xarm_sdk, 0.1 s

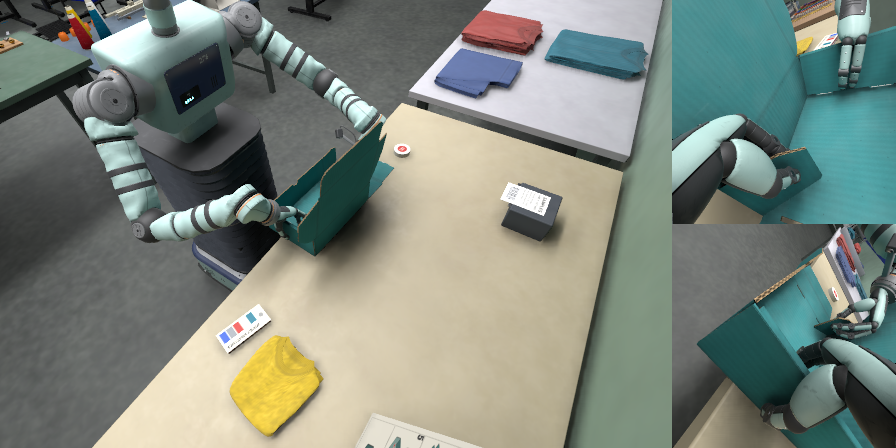R 494 -139 808, 20 -9 -98, 14 99 -6, 42, tips 13 22 103, 18 74 105, 3 79 105. L 558 66 828, -25 -22 -94, -63 78 -2, 0, tips 12 -34 103, 18 -43 105, 3 -44 104. Base. Camera 936 -530 1579, -36 49 -79, 84 55 -4
right.set_servo_cartesian([494.1, -139.5, 808.5, -176.2, 12.2, 172.6])
right.set_gripper_position(443)
right.move_thumb(12.7, 21.6, 103.5)
right.move_index(17.7, 73.5, 105.4)
right.move_middle(3.4, 78.7, 105.4)
left.set_servo_cartesian([558.0, 65.6, 827.8, -178.9, -19.6, -141.5])
left.set_gripper_position(0)
left.move_thumb(12.2, -34.1, 103.2)
left.move_index(17.9, -42.8, 105.2)
left.move_middle(3.3, -43.7, 103.5)
base.move(0.0, 0.0, 0.0)

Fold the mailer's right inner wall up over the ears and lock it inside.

right.set_servo_cartesian([496.0, -144.7, 805.8, -179.6, 11.9, 172.4])
right.set_gripper_position(392)
right.move_thumb(12.9, 23.2, 103.1)
right.move_index(17.7, 69.4, 105.4)
right.move_middle(3.4, 76.8, 105.4)
left.set_servo_cartesian([558.2, 65.1, 816.1, -180.2, -20.7, -141.2])
left.move_thumb(17.0, -62.2, 88.2)
left.move_index(15.3, -22.2, 93.5)
left.move_middle(3.8, -36.8, 100.3)
